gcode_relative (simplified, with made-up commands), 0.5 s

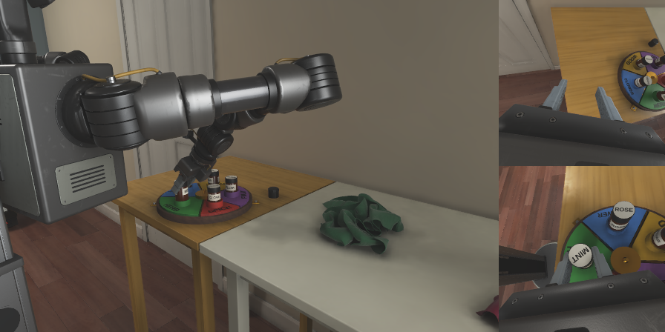R 386 -82 899, 0 64 -77, 100 0 0, 37. L 529 253 1026, 53 -37 -77, -57 -82 0, 55. Camera -319 -765 1237, 81 51 -28, 53 -85 -2

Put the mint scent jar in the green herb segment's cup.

T1 G91 G1 X0.2 Y0.3 Z-12.7 A0.0 B0.0 C0.0 S32.5
